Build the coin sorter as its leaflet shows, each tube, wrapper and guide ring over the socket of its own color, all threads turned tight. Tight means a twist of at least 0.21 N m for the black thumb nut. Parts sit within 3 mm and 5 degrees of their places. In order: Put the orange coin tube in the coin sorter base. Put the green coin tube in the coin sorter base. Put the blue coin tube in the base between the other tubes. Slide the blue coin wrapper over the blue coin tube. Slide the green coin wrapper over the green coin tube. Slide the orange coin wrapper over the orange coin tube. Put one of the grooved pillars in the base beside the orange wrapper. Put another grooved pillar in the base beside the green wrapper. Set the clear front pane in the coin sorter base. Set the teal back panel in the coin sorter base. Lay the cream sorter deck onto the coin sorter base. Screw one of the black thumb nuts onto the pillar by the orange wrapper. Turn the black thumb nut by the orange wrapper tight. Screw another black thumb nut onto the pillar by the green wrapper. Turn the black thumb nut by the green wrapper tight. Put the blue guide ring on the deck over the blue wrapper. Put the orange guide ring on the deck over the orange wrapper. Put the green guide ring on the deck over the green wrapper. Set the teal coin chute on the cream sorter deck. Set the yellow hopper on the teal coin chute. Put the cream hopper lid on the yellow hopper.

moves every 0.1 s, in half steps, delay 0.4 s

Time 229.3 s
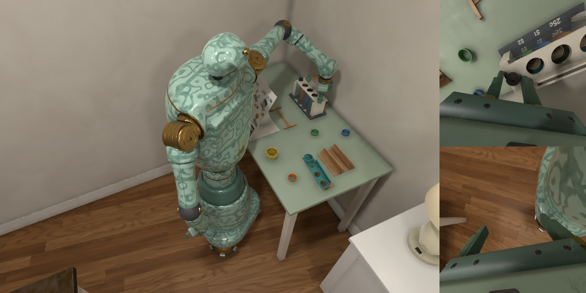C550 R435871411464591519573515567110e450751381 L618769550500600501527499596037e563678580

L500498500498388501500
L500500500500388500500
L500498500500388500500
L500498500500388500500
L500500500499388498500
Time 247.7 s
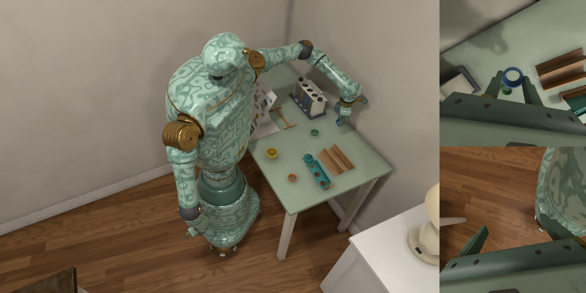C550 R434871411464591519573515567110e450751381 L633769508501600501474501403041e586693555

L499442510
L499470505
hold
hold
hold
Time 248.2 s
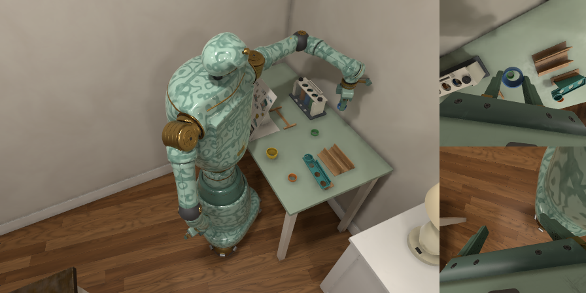C550 R435871411464591519573515567110e450751381 L631745511500600501474501403041e582685563

B500500501
B498500509
B496500523
L499498503 B493499539
B491499552
B489498561
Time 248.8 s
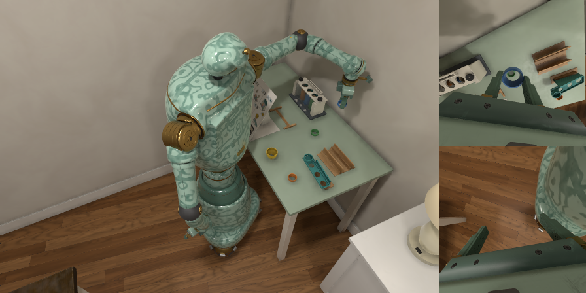C550 R435871411464591519573515567110e450751381 L630743511500600501474501403041e582684563

B488498566
B488498567
B489499563
B491499555
B493499543
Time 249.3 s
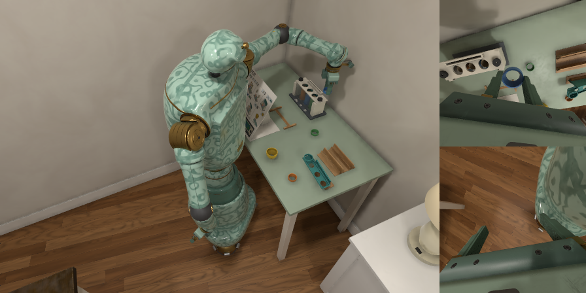C550 R442871407461591512559515579110e461751380 L617743541500600501492501400041e562684581

B495499528
B497500513
hold
hold
hold
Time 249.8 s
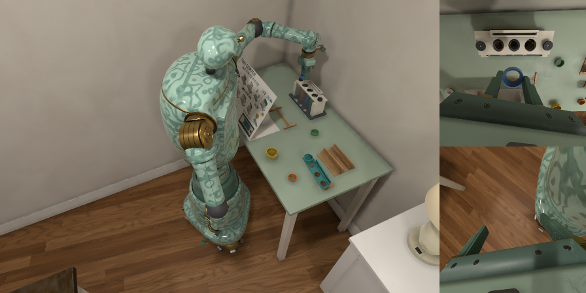C550 R452871404459591504542515590110e477751382 L595743572500600501513501401041e531684600

hold
hold
L518518498500496500500
L538540495500490500500
L556556493500482500500
L564562492500476500500
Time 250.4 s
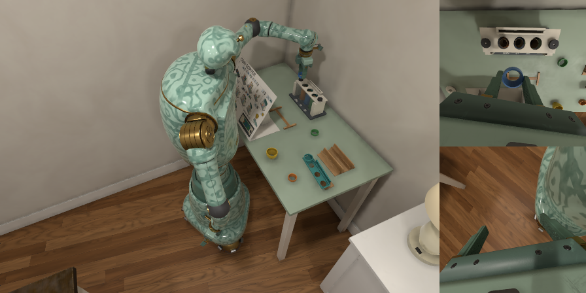C550 R452871404459591504541515590110e478751383 L593743573500600501514501401041e528684602

L558556495500478498500
L542544499502486498500
L522524499
L506506499500498498500
L500498500
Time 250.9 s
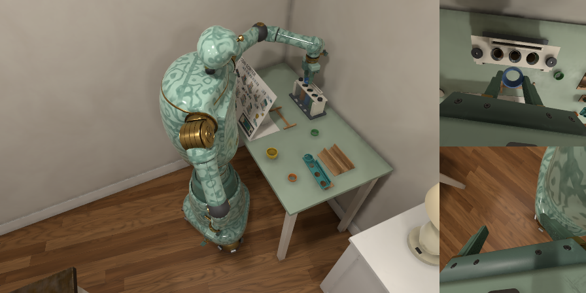C550 R452871404459591504541515590110e478751383 L605754572498600500526501404041e538689595

hold
L500502502
L495514507
L490526513
L491530511
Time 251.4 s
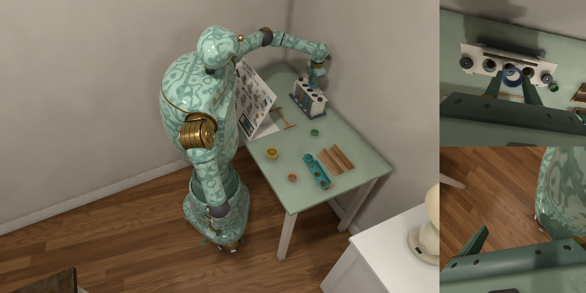C550 R453871404459591504541515590110e478751383 L610760572499600500533501406041e543692591

L497528504
L498522500
L498514500
L498510500
L500508500
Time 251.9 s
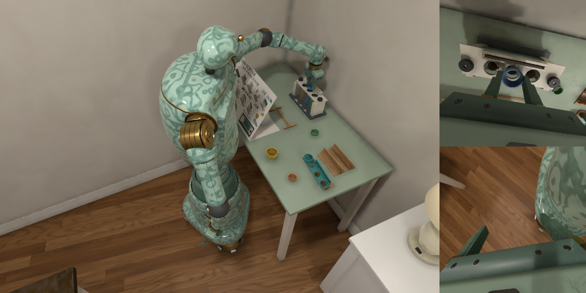C550 R452871404459591503541515590110e478751383 L609765574499600500533500406041e542693591

L500504500
hold
L498502500
hold
L498502500500500500510
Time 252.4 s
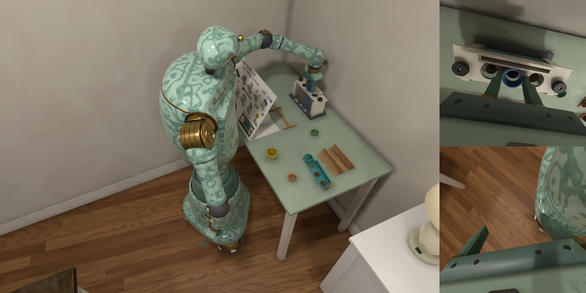C550 R452871404459591504541515590110e478751383 L609769574499600500533500406041e542695590

L498502500500500500505
hold
hold
L500498500
hold
hold
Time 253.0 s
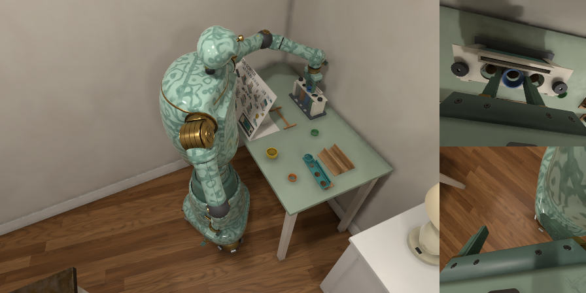C550 R452871404459591504541515590110e478751383 L609770574499600501533501406046e542695591

hold
L500484500
L499468494
L496462468
L494464436
L489468411500498502500
L485470395498496502500
L482476391498494500500
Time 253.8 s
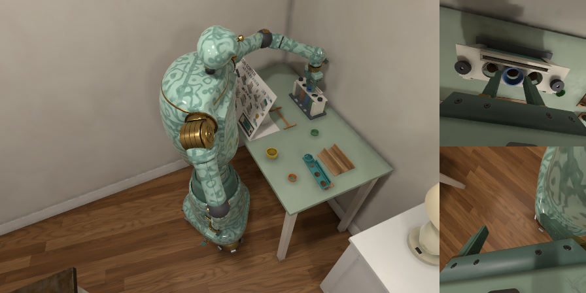C550 R453871404459591504541515590110e478751383 L609766573499600500533501406046e542694591

L480480392500490500500e531490470
L477484392500490500500e534490466
L474488388498490500514
L472494389498488502500
L472496391498488502500
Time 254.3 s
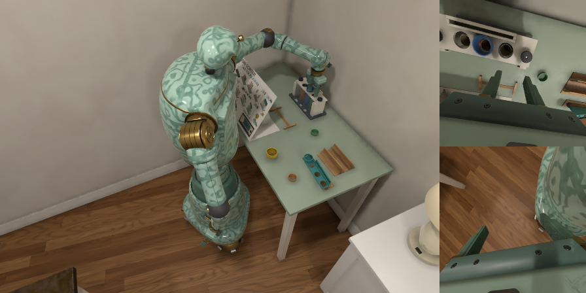C550 R452871404459591504541515590110e478751383 L606758549499600500536501407046e546692587

L469502393500490500500
L467504393500490500500
L465508394498490500500
L463512394498490500500
L461518396500490500500
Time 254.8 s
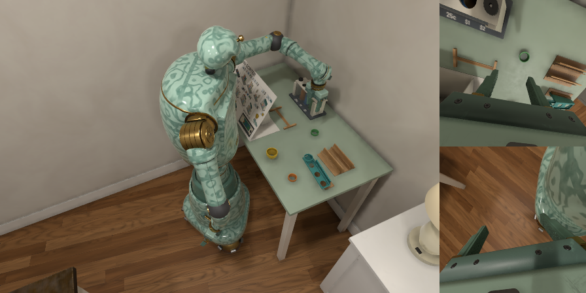C550 R453871404459591504541515590110e478751383 L599756519499600501545501411060e556691575

L459522398498490500500
L455526401498488500500
L455528401500488500500
L454532403498490500500
L452538407498490500500
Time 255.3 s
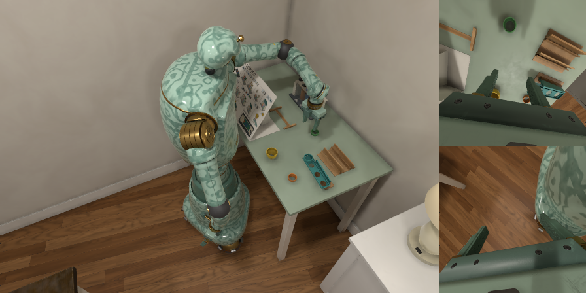C550 R453871404459591503541515590110e478751383 L589759490499600501554501416060e565692556

L453544411498490500500
L451550413500490498500
L452558419500490498500
L457566429498490498500
L470568451498492500500
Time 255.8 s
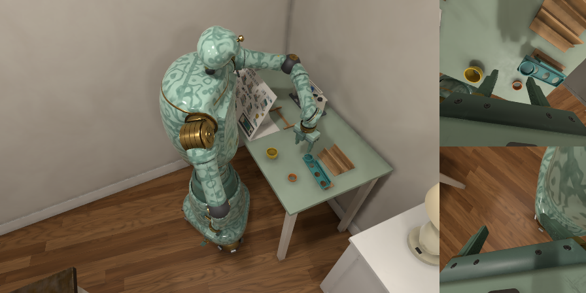C550 R453871404459591504541515590110e478751383 L577768463498600501563502422060e567698532

L480562472498494500500
L493538489
hold
L500500502
hold
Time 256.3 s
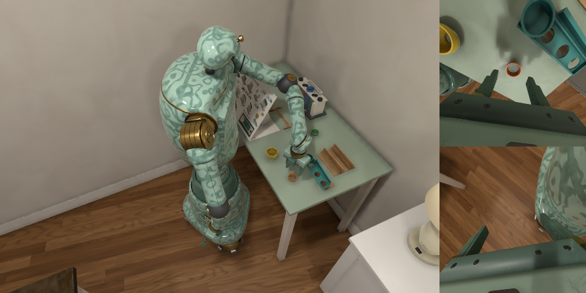C550 R453872404459591504541515590110e478751383 L565784443499600501570502428060e561708511

hold
hold
L500514502
L502528502
L502532502
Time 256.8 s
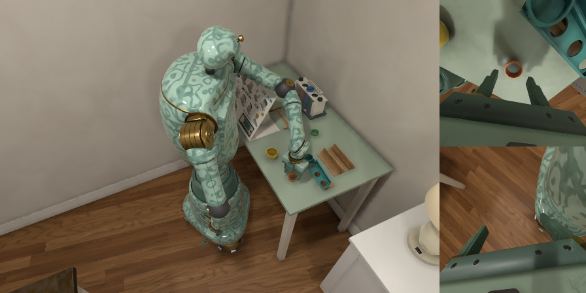C550 R453871404459591504541515590110e478751383 L564789441499600500571501429060e559711509

L502528502
L500518500502500498500
L500504500
hold
L500498502498500500492
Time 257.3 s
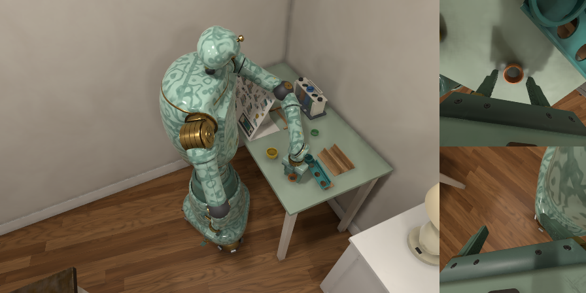C550 R453872404459591504541515590110e478751383 L565795442499600500571501429060e557714509

hold
hold
hold
L500500500500500500479
hold
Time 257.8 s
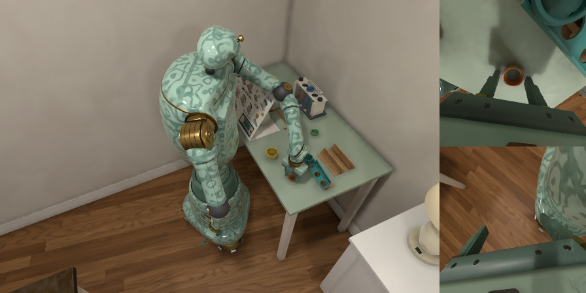C550 R453871404459591504541515590110e478751383 L565796442499600500571501429052e557716508

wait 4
L498494500
L498484502
L501460508500506500500
L502438518500512500500
L503424542502516500500
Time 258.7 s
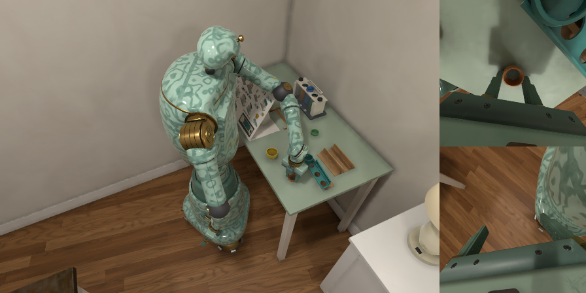C550 R452872404459591504541515590110e478751383 L565796442499600500571501429041e557716508

L506420566502520502500
L510428583500522502500
L512442595500522502500
L515452601502520502500
L519458602502520502500
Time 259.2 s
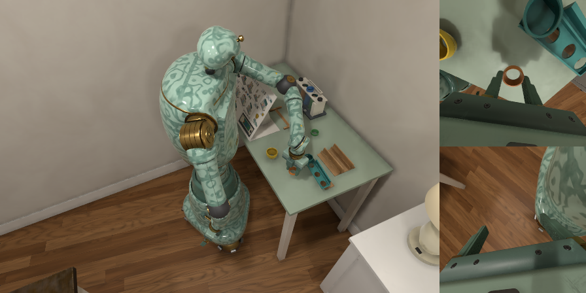C550 R453872404459591504541515590110e478751383 L565784446500600500565500424041e562708515

L521462606502522502500
L523468608502522500500
L523472608502522500500
L526474610502522500500
L530476609502522500500
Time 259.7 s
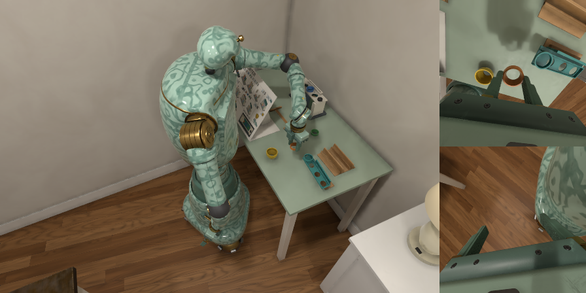C550 R452872404459591504541515590110e478751383 L569768472499600500548500412041e567698542

L530480609500520502500
L530484609500520502500
L531486607502522500500
L533488607502522500500
L534488609502520500500
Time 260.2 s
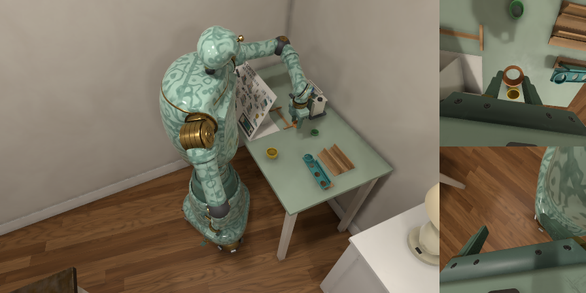C550 R452872404459591504541515590110e478751383 L576760501500600500529500404041e559691569

L534492609502520500500
L536494608502522498500
L537496606500522498500
L537498606500522500500
L535502606502522500500
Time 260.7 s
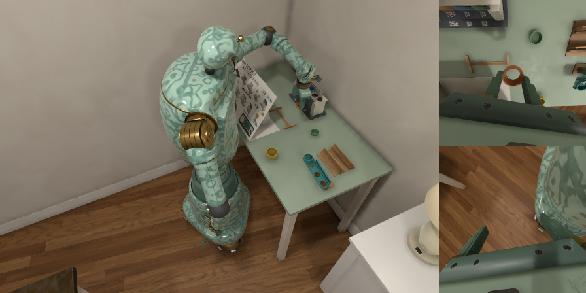C550 R453872404459591504541515590110e478751383 L585756531499600500509500400041e545689589

L535504604502522498500
L535508606502522498500
L537512602502520500500
L529518585502512500500
L522518562502506498500
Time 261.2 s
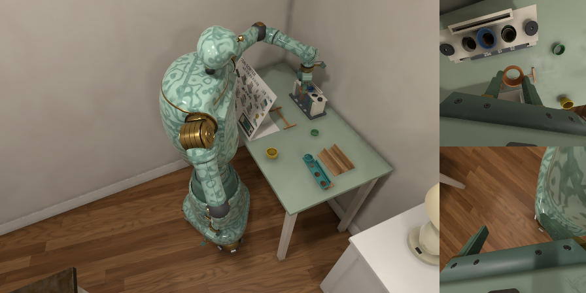C550 R453871404459591504541515590110e478751383 L595756560499600500489499401041e535688597

L512512535
hold
hold
hold
hold
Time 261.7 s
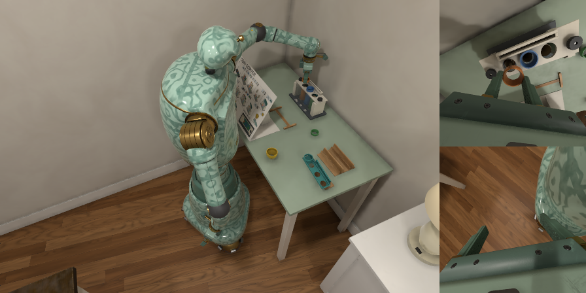C550 R453871404459591504541515590110e478751383 L603759585499600500475499403041e534689598

hold
hold
L500498498
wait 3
L500514498
L502528498
L502534500
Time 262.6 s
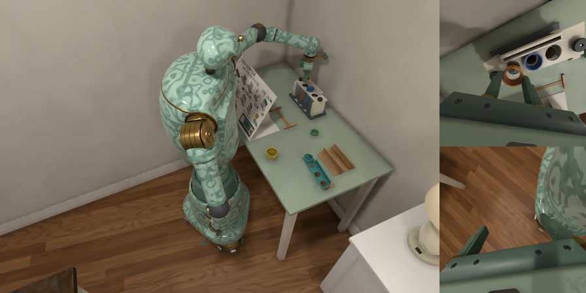C550 R453871404459591504541515590110e478751383 L603760586499600500474500403041e534689597

L500530500
L498520500
L498512500
L498510500
L500510500
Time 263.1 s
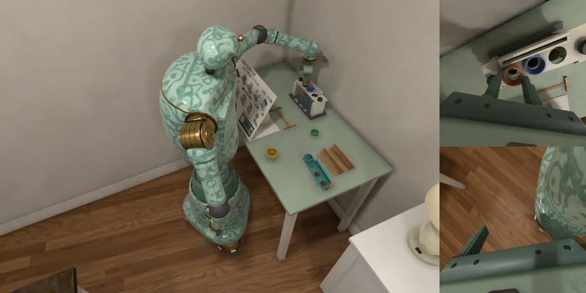C550 R453871404459591504541515590110e478751383 L604766586499600500474500403041e536691596

hold
hold
L500502500500500500510
L500502500500500500506
hold
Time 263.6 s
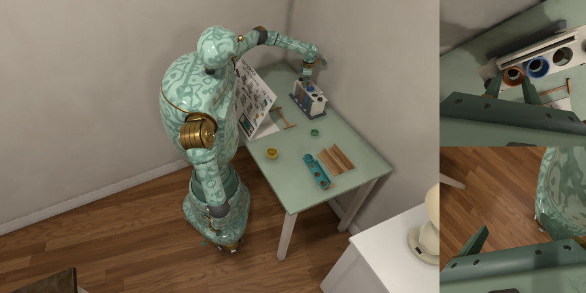C550 R452871404459591504541515590110e478751383 L604769586499600500474500403041e536693596

hold
hold
hold
L498484500
L498468496
L491462473
